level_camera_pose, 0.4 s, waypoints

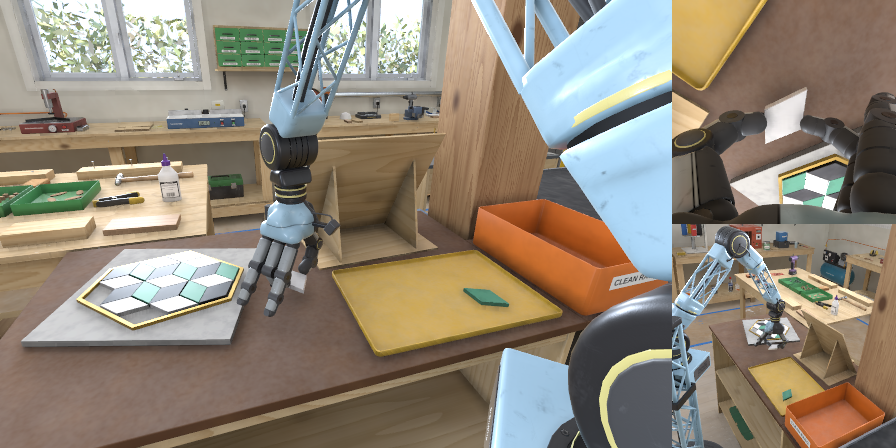R -84 403 651, 0 100 0, -53 0 -85, 38, tips 0 -32 158, 30 110 169, 0 29 160, -30 117 164. Base. Camera 1329, 0 39 92, 100 -1 0
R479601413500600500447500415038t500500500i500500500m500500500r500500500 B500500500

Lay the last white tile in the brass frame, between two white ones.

R452601404499600500487500401023t500502500i500506495m500498498r500501499
